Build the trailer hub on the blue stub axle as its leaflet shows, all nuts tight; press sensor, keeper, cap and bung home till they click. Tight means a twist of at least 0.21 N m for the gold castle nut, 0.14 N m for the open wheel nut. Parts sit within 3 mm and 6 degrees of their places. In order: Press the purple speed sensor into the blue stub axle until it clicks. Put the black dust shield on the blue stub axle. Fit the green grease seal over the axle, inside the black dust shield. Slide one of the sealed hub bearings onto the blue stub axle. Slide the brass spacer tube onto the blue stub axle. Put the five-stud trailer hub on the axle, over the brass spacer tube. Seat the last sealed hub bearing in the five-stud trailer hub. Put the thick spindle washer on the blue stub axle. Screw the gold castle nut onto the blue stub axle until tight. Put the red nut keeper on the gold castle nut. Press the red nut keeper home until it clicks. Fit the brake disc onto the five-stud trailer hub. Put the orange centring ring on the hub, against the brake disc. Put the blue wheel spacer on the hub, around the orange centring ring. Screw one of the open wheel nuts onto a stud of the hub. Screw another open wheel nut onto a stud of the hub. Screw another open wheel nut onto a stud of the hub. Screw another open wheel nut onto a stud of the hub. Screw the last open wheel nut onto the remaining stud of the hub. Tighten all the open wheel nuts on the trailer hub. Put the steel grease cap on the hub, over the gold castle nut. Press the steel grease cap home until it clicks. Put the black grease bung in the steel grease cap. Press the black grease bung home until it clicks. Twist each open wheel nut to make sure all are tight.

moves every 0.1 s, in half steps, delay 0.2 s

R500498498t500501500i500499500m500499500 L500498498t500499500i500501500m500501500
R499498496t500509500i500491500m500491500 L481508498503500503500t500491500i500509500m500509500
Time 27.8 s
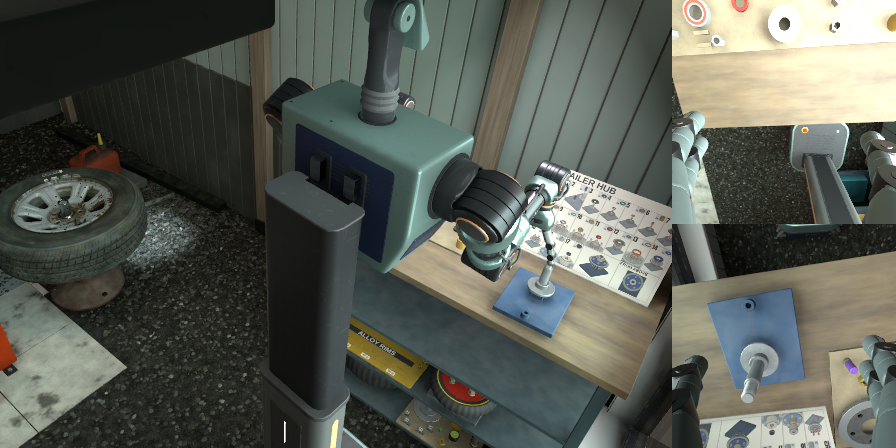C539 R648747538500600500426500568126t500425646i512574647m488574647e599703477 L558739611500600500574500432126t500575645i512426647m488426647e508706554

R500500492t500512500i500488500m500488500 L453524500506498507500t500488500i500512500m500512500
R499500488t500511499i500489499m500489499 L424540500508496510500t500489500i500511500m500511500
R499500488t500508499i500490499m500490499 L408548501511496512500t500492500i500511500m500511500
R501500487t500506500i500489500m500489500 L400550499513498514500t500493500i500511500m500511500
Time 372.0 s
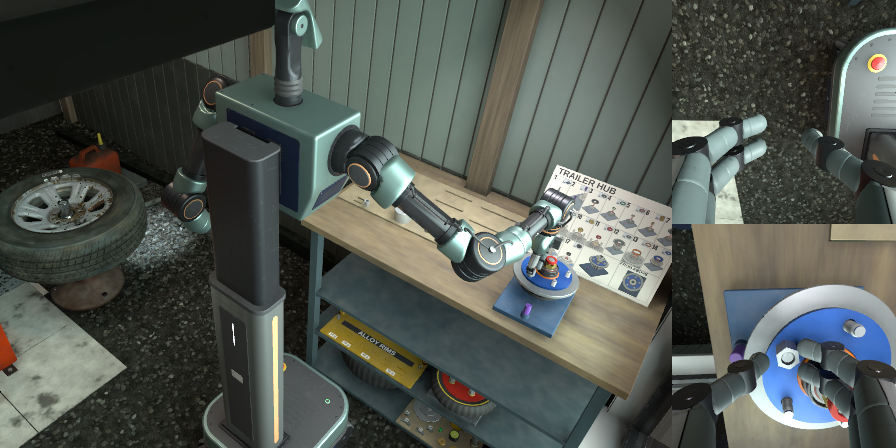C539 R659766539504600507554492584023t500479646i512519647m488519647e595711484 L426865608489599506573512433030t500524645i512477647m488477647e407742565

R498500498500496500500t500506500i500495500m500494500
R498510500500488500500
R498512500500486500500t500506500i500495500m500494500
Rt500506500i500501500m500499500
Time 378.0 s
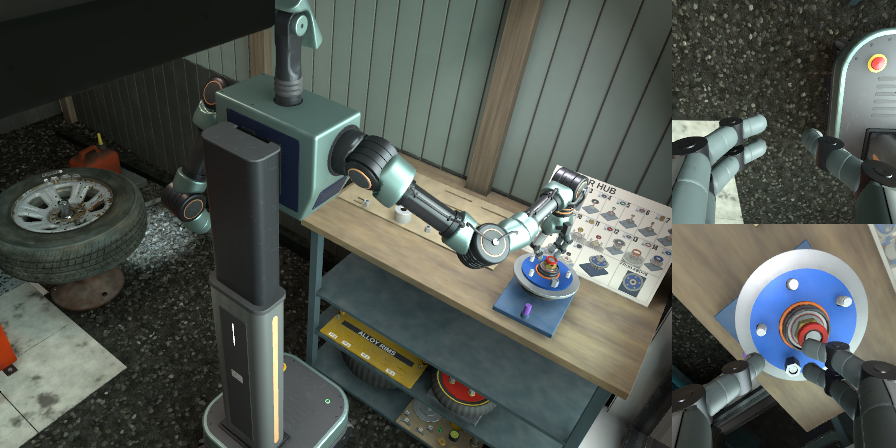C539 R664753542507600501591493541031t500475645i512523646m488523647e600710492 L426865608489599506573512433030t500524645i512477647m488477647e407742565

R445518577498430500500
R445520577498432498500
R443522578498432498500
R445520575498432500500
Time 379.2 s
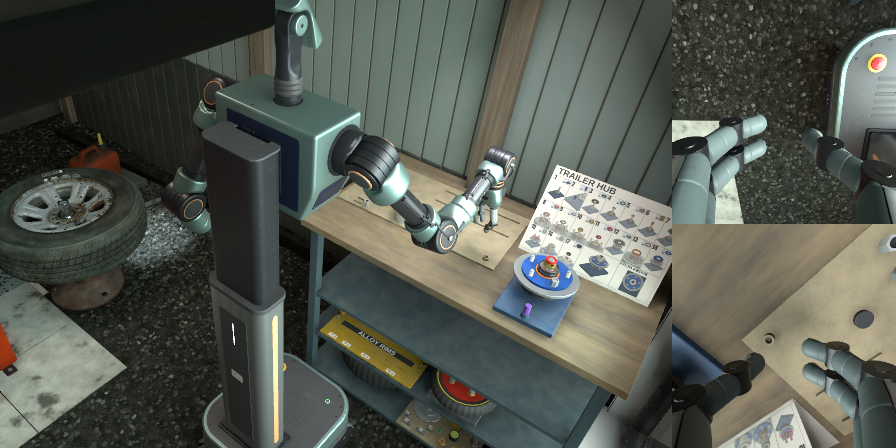C539 R632767591503600503466498594031t500475645i512523646m488523647e581733531 L426865608489599506573512433030t500524645i512477647m488477647e407742565

R447520575498432498500
R449520575498432500500
R447520575498432500500
R447520575498432500500
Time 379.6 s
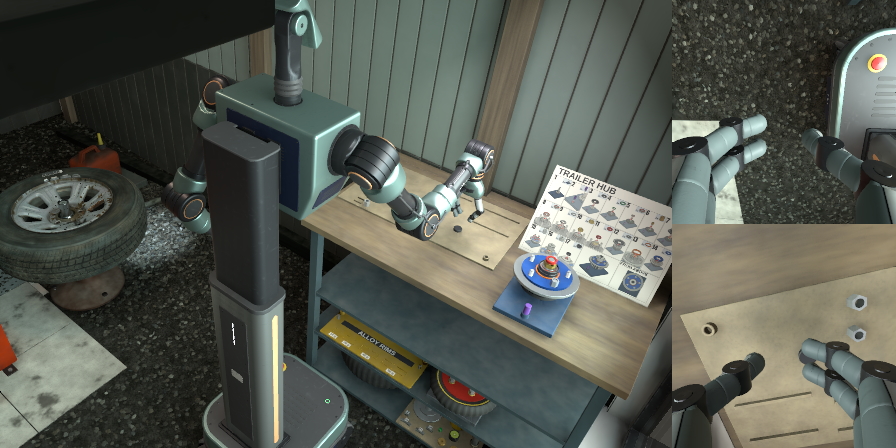C539 R621772608502600502425500567031t500475645i512523646m488523647e571734546 L426865608490599506573512433030t500524645i512477647m488477647e407742565

R447520575498432500500
R448520573500434500500
R456516561500444498500
R467512546500456498500
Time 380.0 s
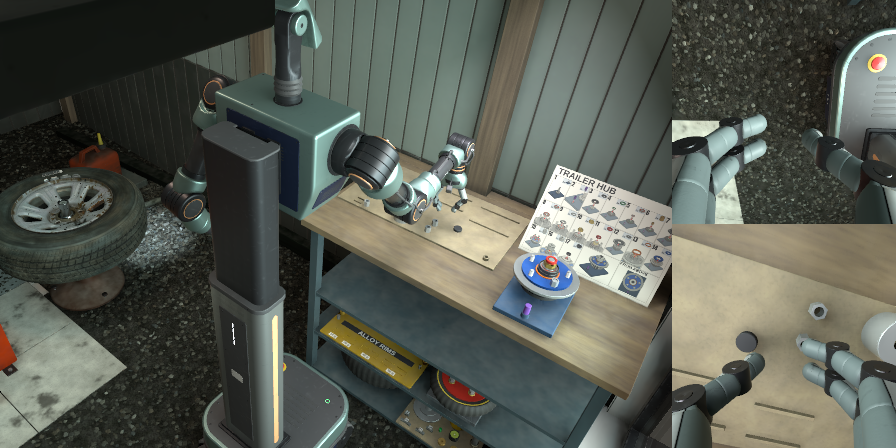C539 R610777624500600500403500523031t500475645i512523646m488523647e564730559 L426865608490599506573512433030t500524645i512477647m488477647e407742565

R481504527500474500500
hold
R500498498
hold
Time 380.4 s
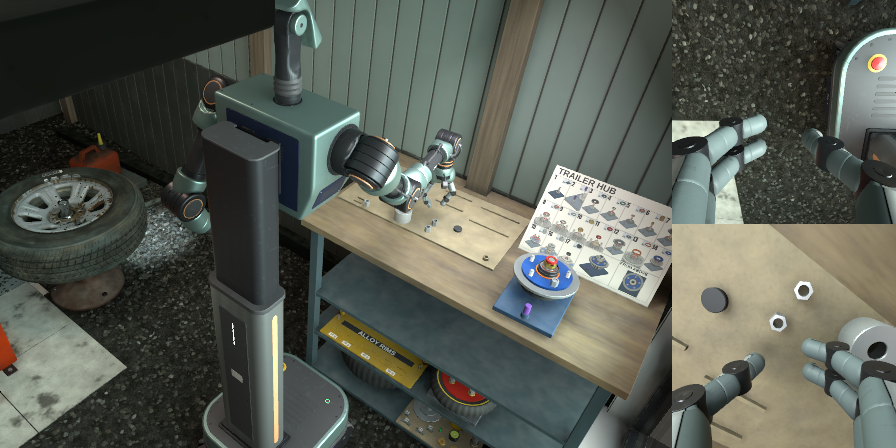C539 R604779633501600500400501496031t500475645i512523646m488523647e560725566 L425865608490599506573512433030t500524645i512477647m488477647e407742565

hold
hold
R502498498
R503498495
hold
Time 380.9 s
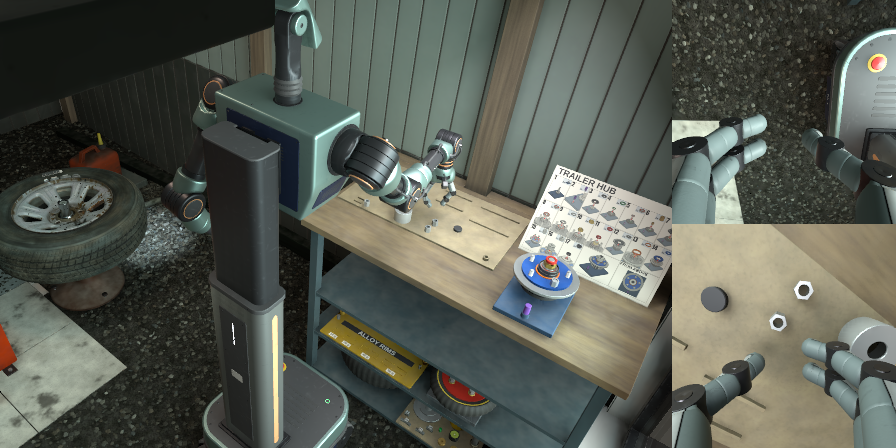C539 R604779633501600500400501496031t500475645i512523646m488523647e560725566 L425865608490599506573512433030t500524645i512477647m488477647e407742565

hold
hold
B501504505
B504515518
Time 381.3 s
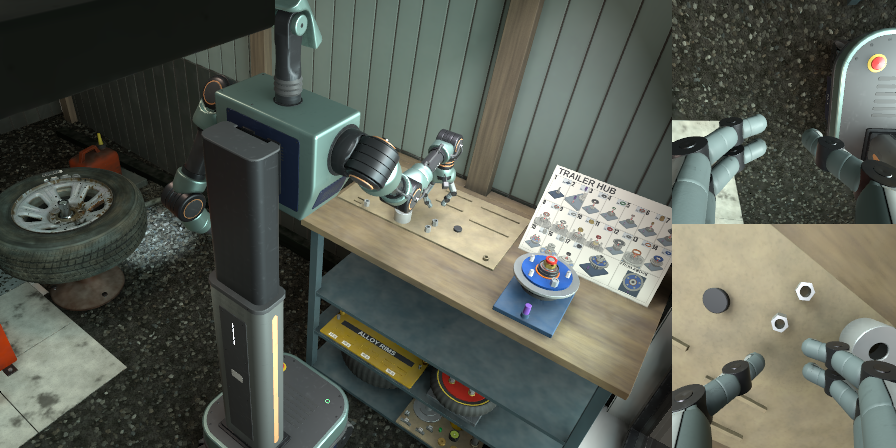C539 R604779632500600500400500496031t500475645i512523646m488523647e560725566 L426865608490599506573512433030t500524645i512477647m488477647e407742565

B508530536
B512544552
B513552561
B513553562
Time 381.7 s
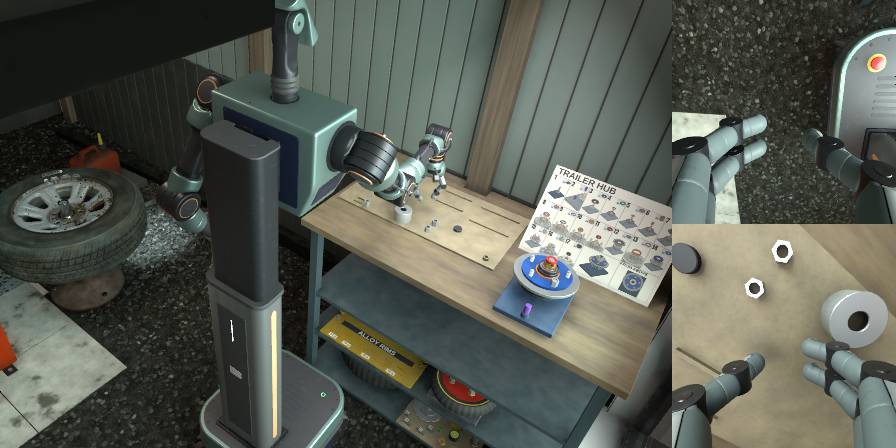C539 R594779647500600501401500489031t500475645i512523646m488523647e555725575 L416864610488599506578513438030t500524645i512477647m488477647e402742567

R497498497 B512548556
B509535542
B505520525
hold
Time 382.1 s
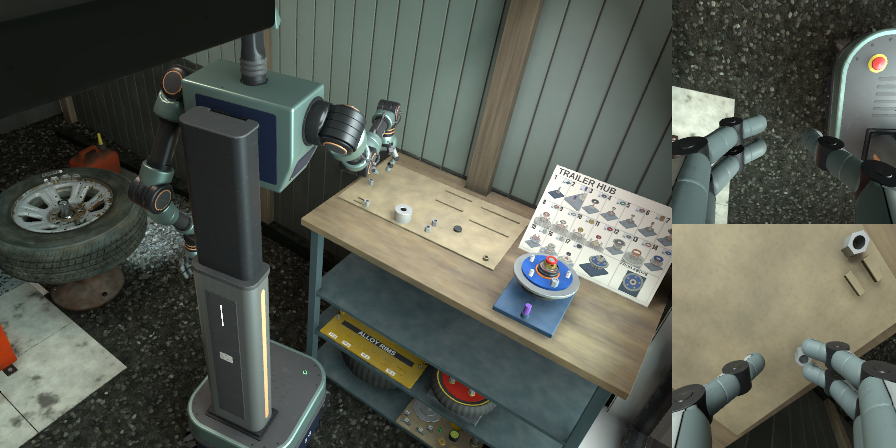C539 R556779684501600499404501472031t500475645i512523646m488523647e533725605 L389866617489599503587511452030t500524645i512477647m488477647e384742571

hold
hold
hold
hold
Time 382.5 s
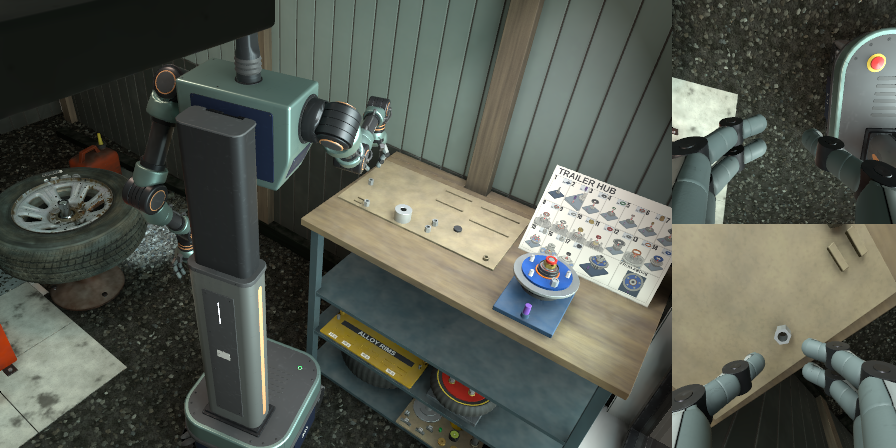C539 R552779687500600500405500470031t500475645i512523646m488523647e527726612 L386865616488599503588512455030t500524645i512477647m488477647e379742570

hold
hold
hold
hold
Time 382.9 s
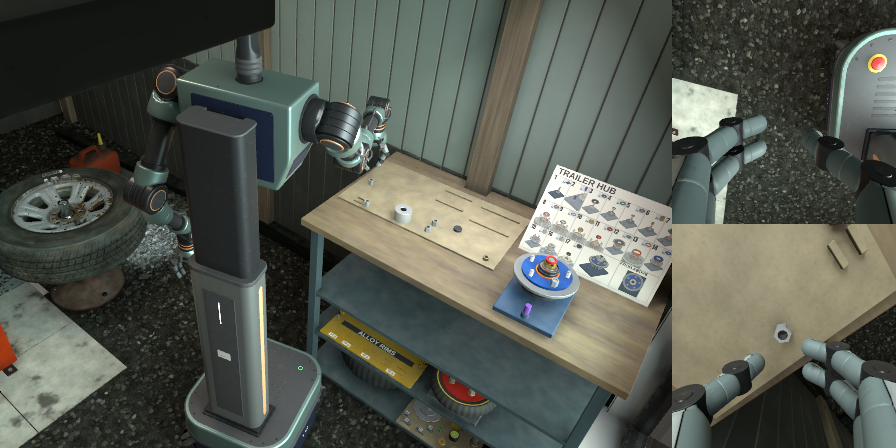C539 R551779688501600500405501470031t500475645i512523646m488523647e527725612 L386865617488599503588512455030t500524645i512477647m488477647e380742571

hold
R500508498500512500500
R502516498500526500500
R503526495500538500500
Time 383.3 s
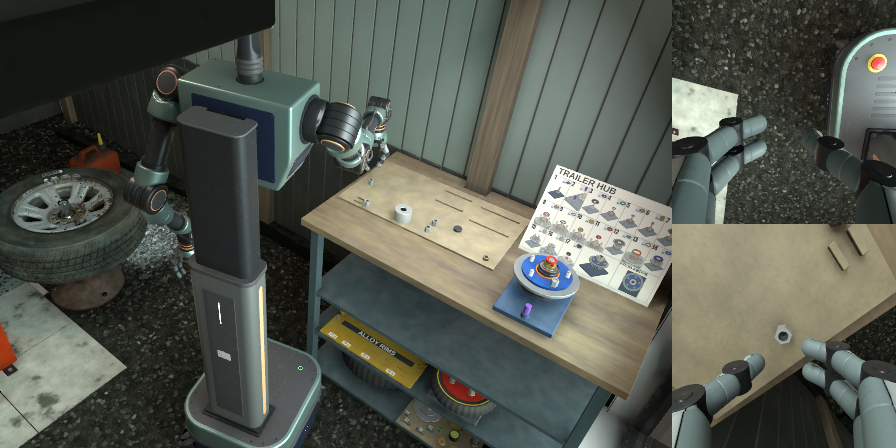C539 R552779687500600500404500470031t500475645i512523646m488523647e527725612 L386865616488599503588512455030t500524645i512477647m488477647e379742571

R505528495500544500500
R503526495500540502500
R503518497502528502500
R502510498500516500500
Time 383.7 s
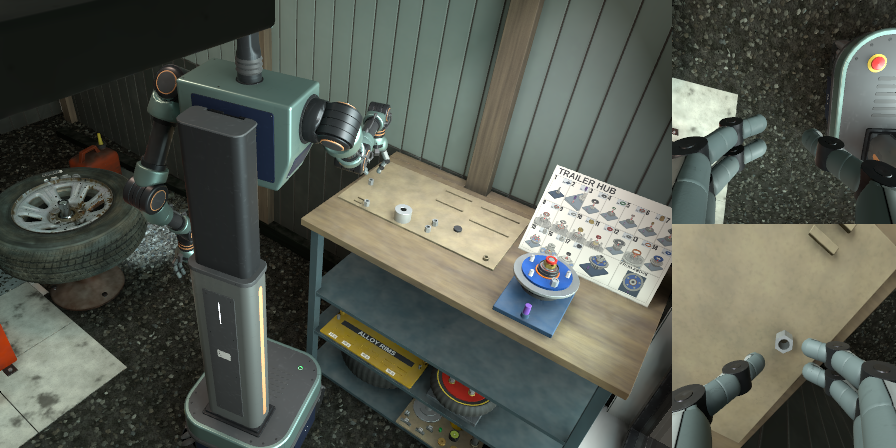C539 R552785687500600499400500498031t500475645i512523646m488523647e527726612 L386865616488599503588512455030t500524645i512477647m488477647e379742571

hold
hold
R499498496
hold
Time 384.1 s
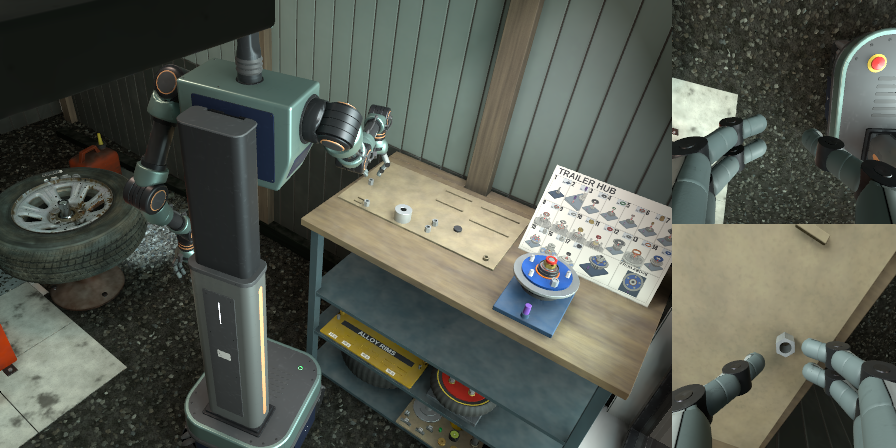C539 R553787687500600500400500508031t500475645i512523646m488523647e528725612 L386865616488599503588512455030t500524645i512477647m488477647e379742571

R500500498
R502514498
R502530498502500500500
R501536496
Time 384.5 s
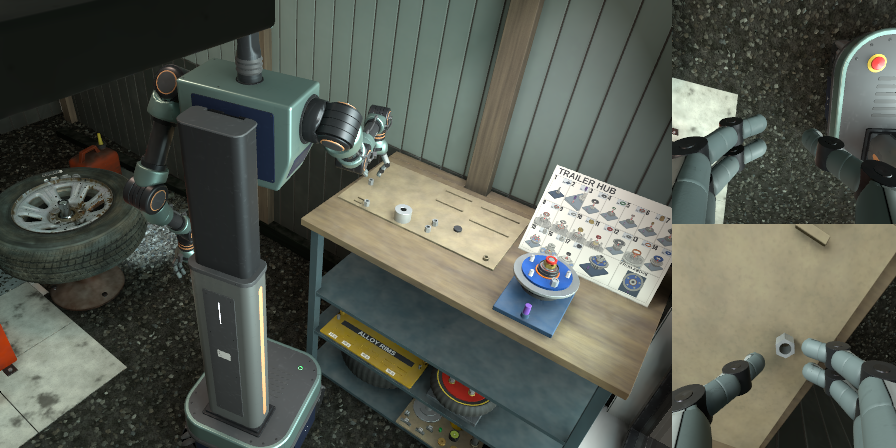C539 R553788687500600500400500508031t500475645i512523646m488523647e528725612 L386865616488599503588512455030t500524645i512477647m488477647e379742571

R501532496
R502518498
hold
hold
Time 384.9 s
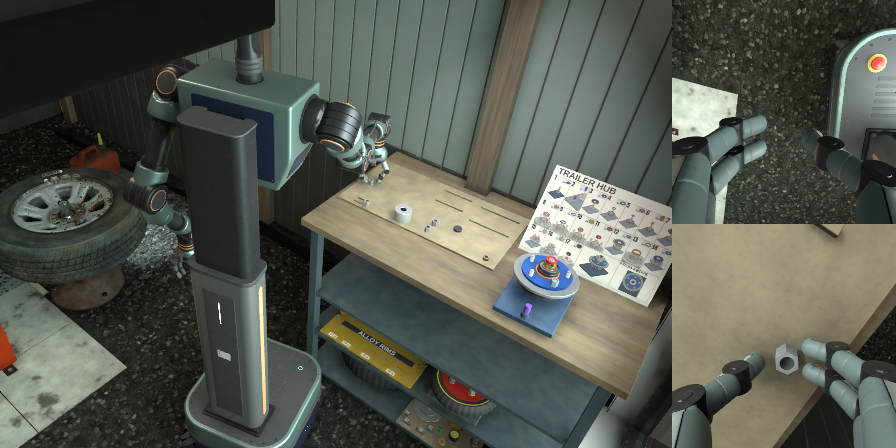C539 R553795687500600500400500508031t500475645i512523646m488523647e529725611 L386865616488599503588512455030t500524645i512477647m488477647e379742571

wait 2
Rt500504500i500497500m500496500
Rt500505500i500496500m500495500
Ri500496500m500495500
Rt500505500i500496500m500495500
Rt500505500i500496500m500495500
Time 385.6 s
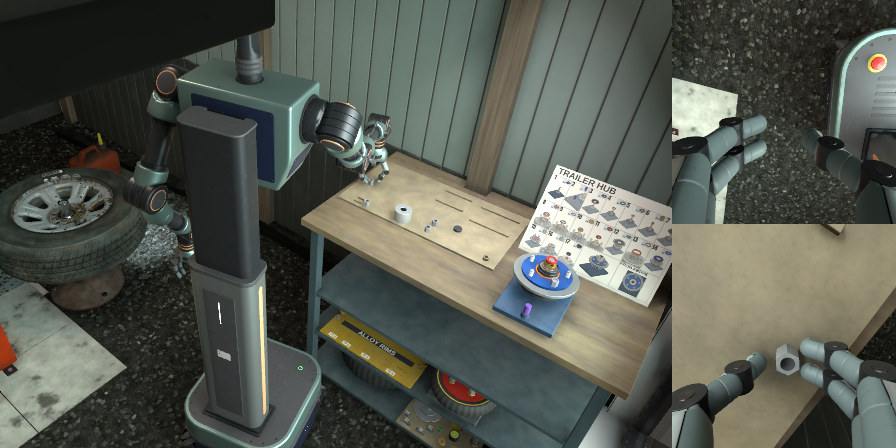C539 R553795687500600500400500508026t500478645i512521646m488521647e529725612 L386865616488599503588512455030t500524645i512477647m488477647e379742571

Ri500496500m500495500
Rt500505500i500496500m500495500
Rt500500501i500496500m500499500
Rt500499500i500496500
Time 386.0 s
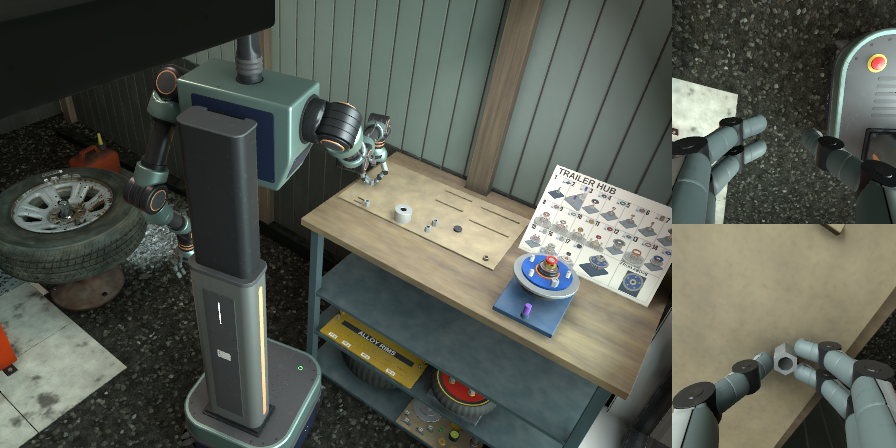C539 R553795687500600500400500508016t500483645i512516646m488516647e529725612 L386865616488599503588512455030t500524645i512477647m488477647e379742571

Rt500502499i500501500m500498499
Rt500506498i500499500m500495499
Rt500509497i500497499m500494498
Ri500496498
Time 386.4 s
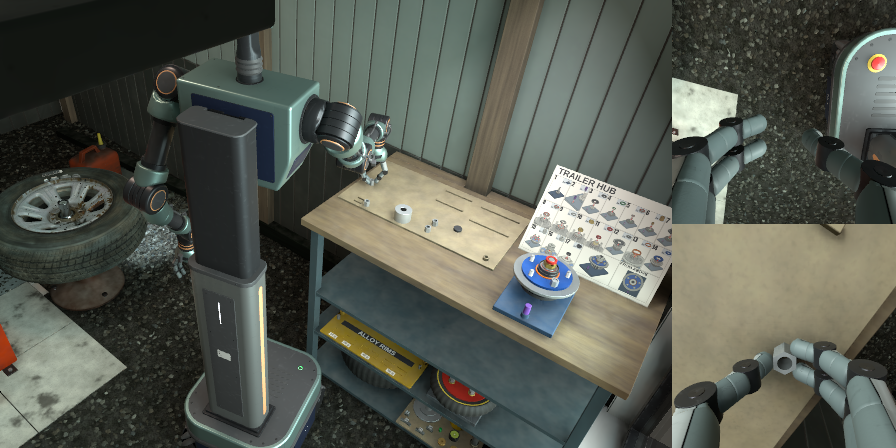C539 R553795687500600500400500508014t500483646i512514647m488515647e529725612 L386865616488599503588512455030t500524645i512477647m488477647e379742571

Ri500495498
Rt500506498
hold
Rm500495498
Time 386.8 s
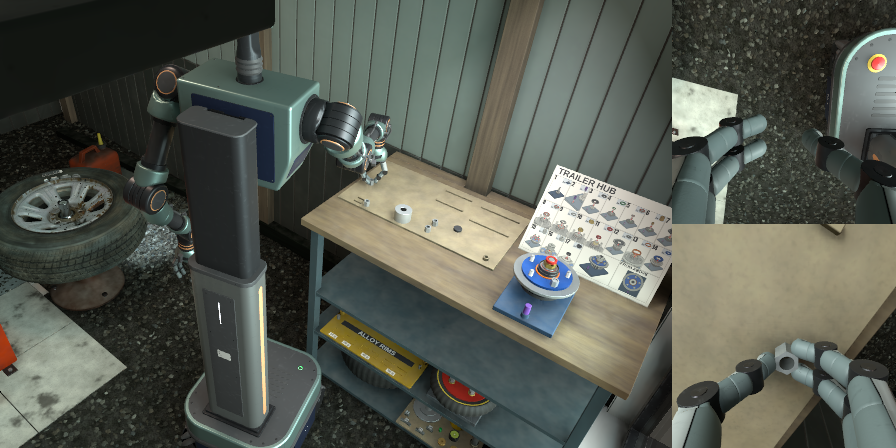C539 R553795687500600500400500508011t500486645i512514646m488513647e529725612 L386865616488599503588512455030t500524645i512477647m488477647e379742571

R501494496
R515480483
R530466467500502500500
R550460448502504500500
R568460434500506500500
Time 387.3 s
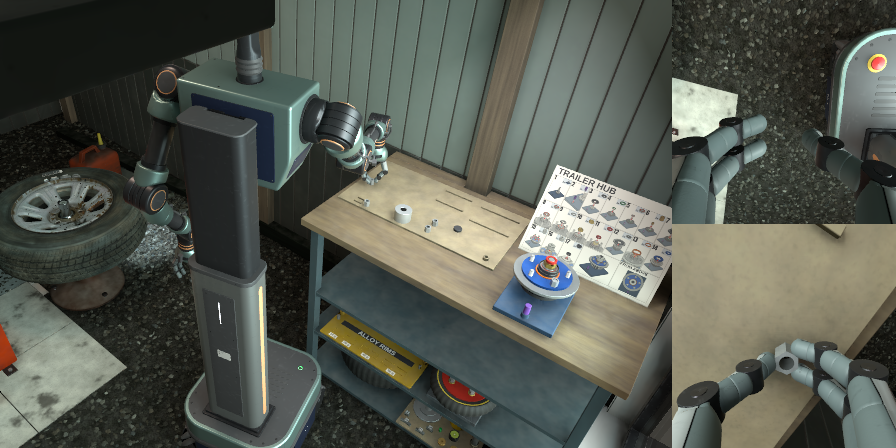C539 R554794686500600500400500508011t500486645i512514646m488513646e529727610 L386865617488599503588512455030t500524645i512477647m488477647e379742571

R574462427500508500500i500495498
R573462429500506502500t500507497i500494498m500494498
R574462427500506500500t500508497
R573462429498506500500i500493498m500493498
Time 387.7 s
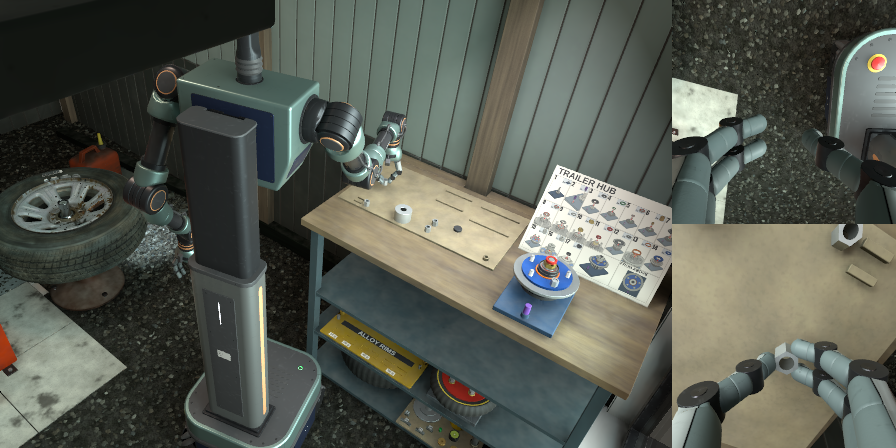C539 R566786674500600501401500512011t500486645i512514646m488513646e535733600 L386865616488599503588512455030t500524645i512477647m488477647e379742571

R572462427498508500500
R571462429500506500500
R574462427500506500500
R573462429500506500500
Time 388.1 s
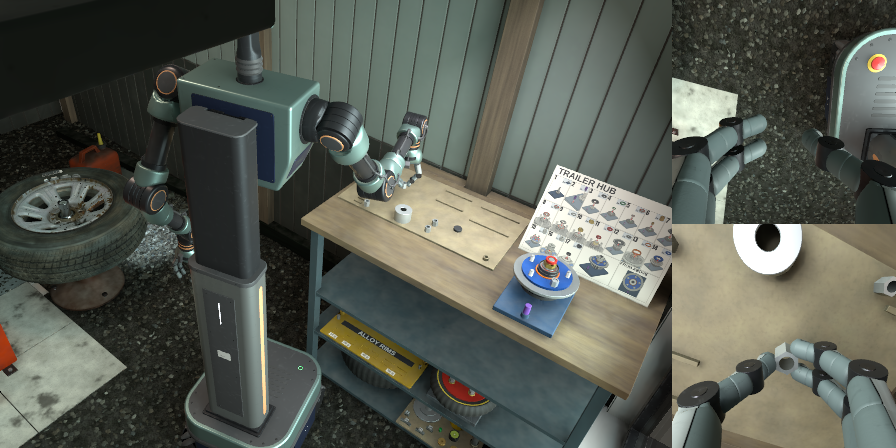C539 R581778659500600501401500516010t500486645i512513646m488513647e547736588 L386865616488599503588512455030t500524645i512477647m488477647e379742571

R573462429500506500500
R571462429498506500500
R572462427498508500500t500506498i500495498m500495498
R573462429500508500500
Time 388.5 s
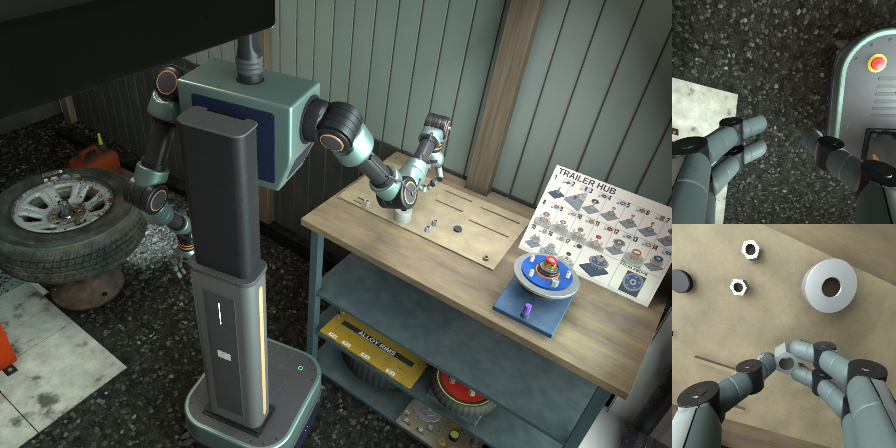C539 R597770644500600501402500520010t500486645i512513646m488513647e561732575 L386865616488599503588512455030t500524645i512477647m488477647e379742571

R571462429500506500500
R572460427500506500500
R569462430500506500500t500506498i500496498m500496498
R571462429500506500500
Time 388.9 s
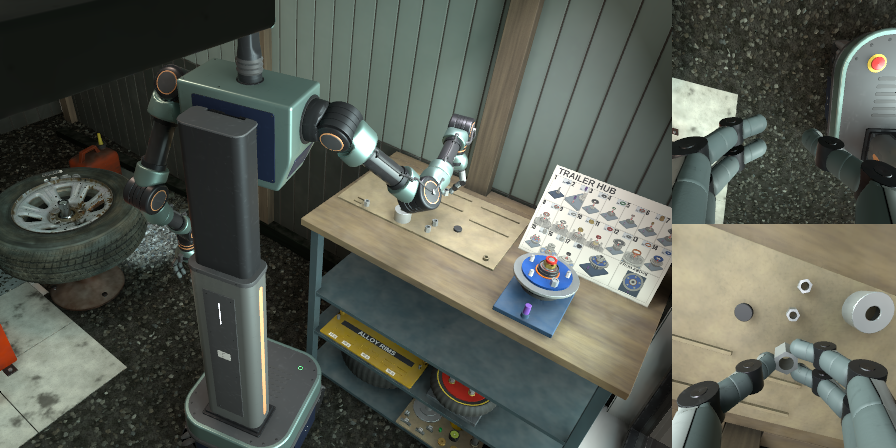C539 R612763629500600500403500526010t500486645i512513646m488513647e574723561 L386865616488599503588512455030t500524645i512477647m488477647e379742571

R557468441500506500500m500496499
R545474453
R523484475
hold
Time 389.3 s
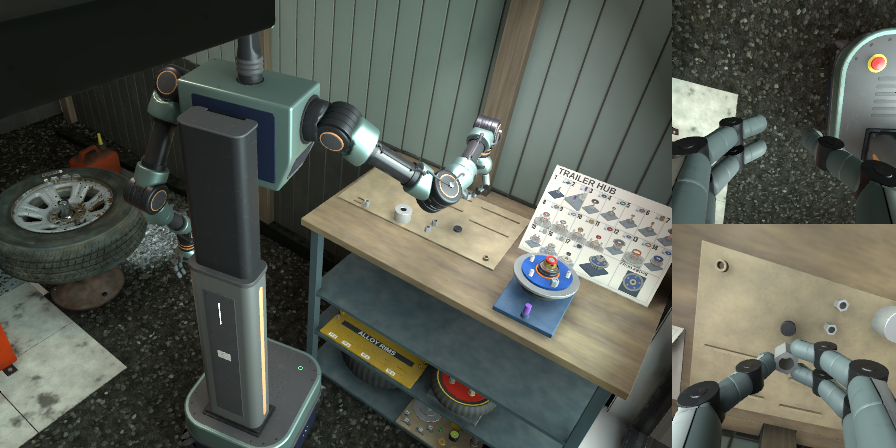C539 R627756615500600501405499530011t500486645i512514646m488513646e583711549 L386865616488599503588512455030t500524645i512477647m488477647e379742571

hold
hold
hold
hold
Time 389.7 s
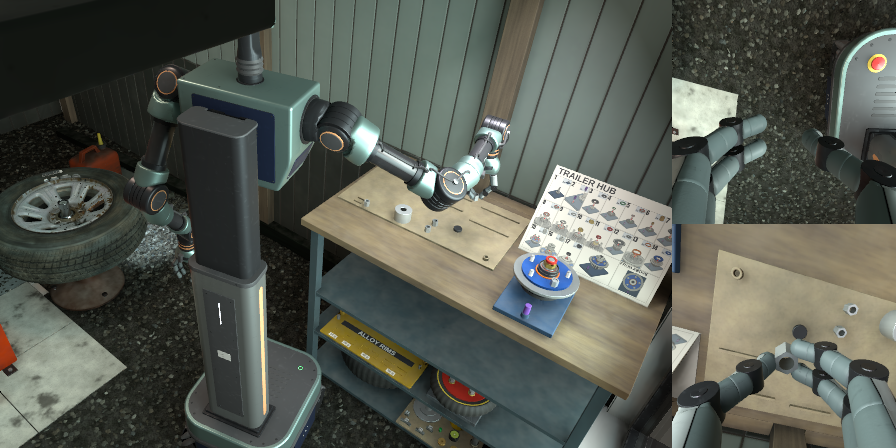C539 R630754611500600501405499530011t500486645i512514646m488513647e584709547 L386865616488599503588512455030t500524645i512477647m488477647e379742571

R494498499
hold
hold
hold
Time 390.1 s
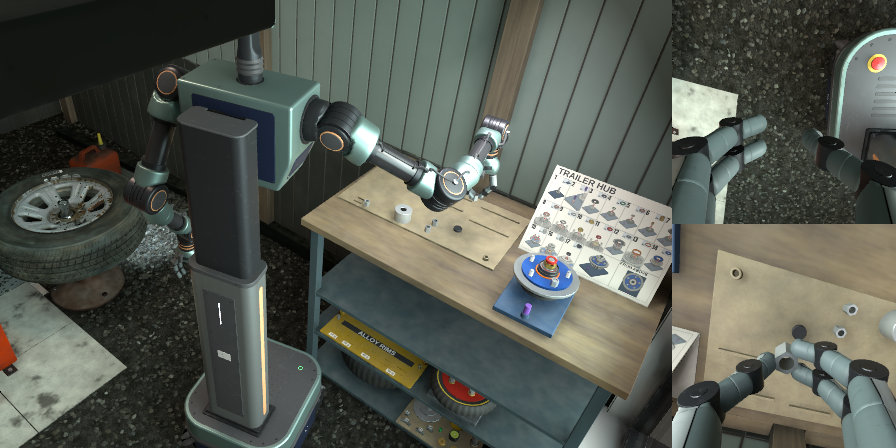C539 R629754612500600500405500530011t500486645i512514646m488513647e584709547 L386865616488599503588512455030t500524645i512477647m488477647e379742571

B499496495
B495485482
B490470464
B484457448
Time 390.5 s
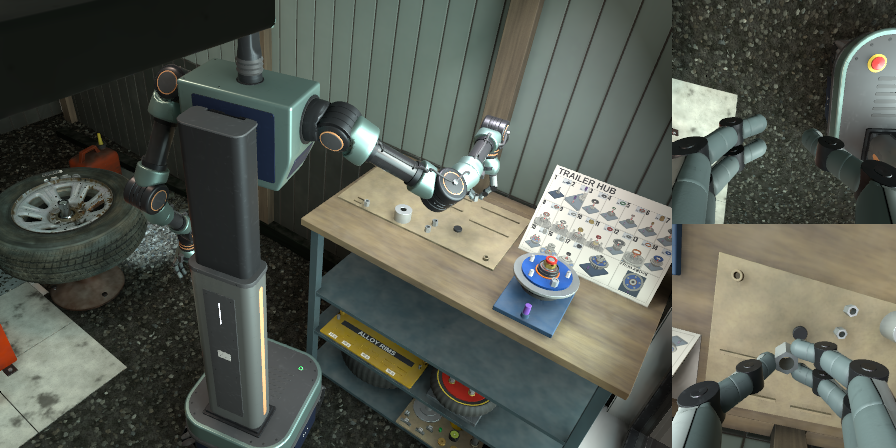C539 R630754610500600500405500531011t500486645i512514646m488513647e585709546 L387865617488599503588512454030t500524645i512477647m488477647e380742571

B481449439
B481448438
B483454444
B487465457
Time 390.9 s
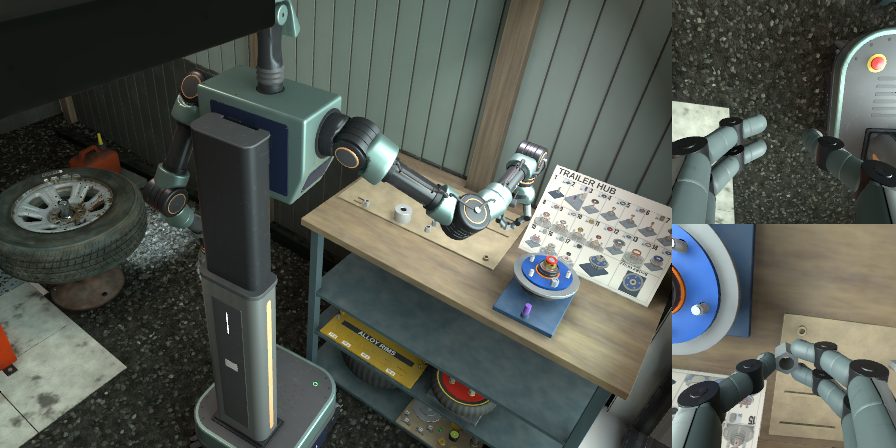C539 R650755568500600500411500545011t500486645i512514646m488513647e594708517 L410865612489599505580512441030t500524645i512477647m488477647e394742569

B493481476
hold
hold
hold
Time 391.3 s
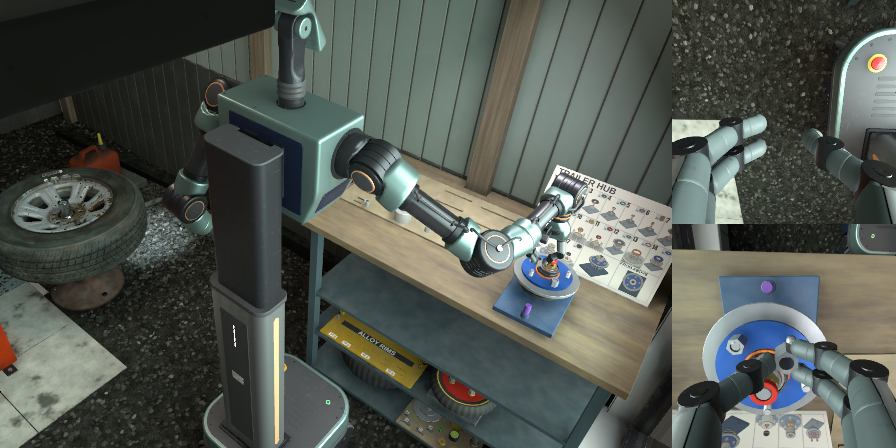C539 R660754536500600501416499555011t500486645i512514646m488513647e599709488 L426864606489599507573513433030t500524645i512477647m488477647e408742565

hold
hold
hold
hold
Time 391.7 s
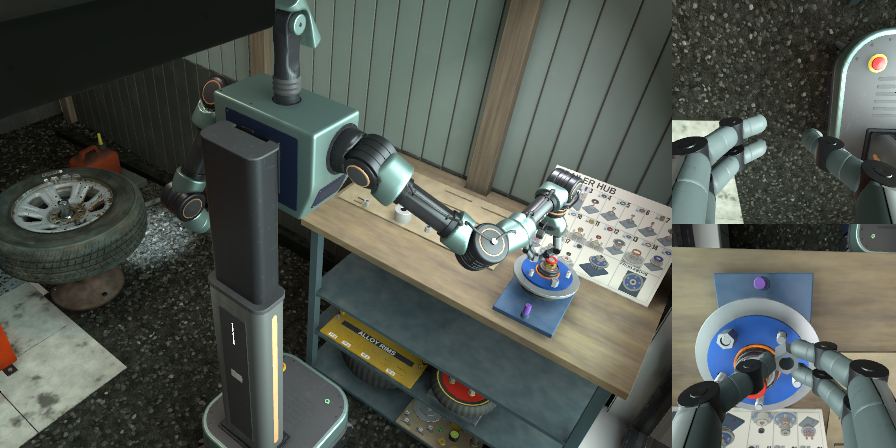C539 R659754540500600500416500554011t500486645i512514646m488513647e599709489 L425865608490599506573512433030t500524645i512477647m488477647e407742565

hold
hold
hold
R498514502500480500500
